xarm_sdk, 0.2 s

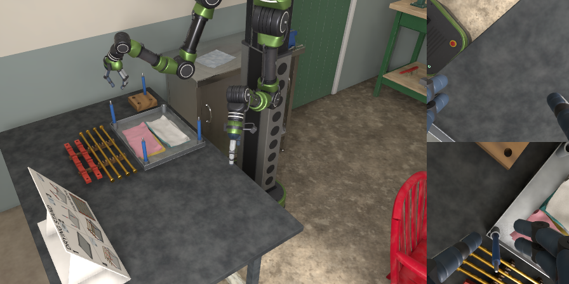R 549 -328 1010, -4 1 -100, -67 74 3, 36, tips 0 -27 145, 12 26 147, -12 26 147. L 369 375 962, 1 0 -100, 71 70 0, 113, tips 0 66 146, 12 -64 146, -12 -64 147. Base. Camera 1122 1303 1918, -46 -65 -61, -82 58 0
right.set_servo_cartesian([549.2, -327.7, 1009.6, 178.1, -1.7, -138.0])
right.set_gripper_position(242)
right.move_thumb(0.0, -26.9, 145.5)
right.move_index(11.5, 26.2, 146.9)
right.move_middle(-11.5, 26.0, 146.5)
left.set_servo_cartesian([368.9, 374.9, 961.6, 179.9, 0.4, 134.8])
left.set_gripper_position(759)
left.move_thumb(0.0, 65.7, 145.7)
left.move_index(11.5, -64.0, 146.4)
left.move_middle(-11.5, -64.0, 146.8)
base.move(0.0, 0.0, 0.0)

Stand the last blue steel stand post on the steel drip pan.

right.set_servo_cartesian([508.0, -353.6, 1010.0, 178.5, -1.5, -142.0])
right.set_gripper_position(246)
right.move_thumb(0.0, -26.5, 145.4)
right.move_index(11.5, 26.1, 147.0)
right.move_middle(-11.5, 26.0, 146.8)
left.set_servo_cartesian([369.0, 374.9, 961.6, 179.9, 0.4, 134.8])
left.move_thumb(0.0, 64.7, 145.8)
left.move_index(11.5, -64.1, 146.3)
left.move_middle(-11.5, -64.5, 146.7)
base.move(-0.1, 0.1, 0.0)
